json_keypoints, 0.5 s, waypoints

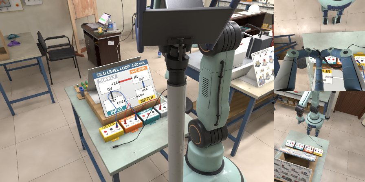R 285 -101 326, -16 -14 -98, 54 82 -20, 9, tips 0 -11 132, 12 5 132, -12 6 132. Base. Camera -372 534 907, 73 -42 -54, -52 -86 -2
{"arm": {"points": [304.0, -84.4, 443.1, 276.9, -112.5, 328.7, 292.5, -88.8, 322.8], "thumb": [0.0, -11.3, 131.9], "index": [12.1, 5.3, 132.4], "middle": [-11.7, 5.5, 132.5]}, "base": [0.0, 0.0, 0.000]}

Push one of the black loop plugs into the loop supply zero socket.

{"arm": {"points": [405.5, -209.7, 315.9, 411.3, -184.9, 198.2, 420.1, -167.9, 203.9], "thumb": [0.0, -11.3, 132.2], "index": [4.0, 4.6, 127.5], "middle": [-3.0, 4.2, 126.7]}, "base": [-0.1, 0.1, 0.000]}
